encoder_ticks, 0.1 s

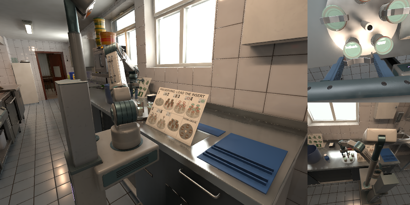R joints -77 35 -34 86 20 73 40, 367 432 173, -9 -9 -99, 0 -100 10, 64. Torso joints 564. Base. Camera -233 -610 429, 59 76 -25, 78 -62 -3
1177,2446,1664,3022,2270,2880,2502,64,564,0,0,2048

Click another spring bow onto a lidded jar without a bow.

1173,2469,1682,3034,2280,2842,2496,54,564,0,0,2048
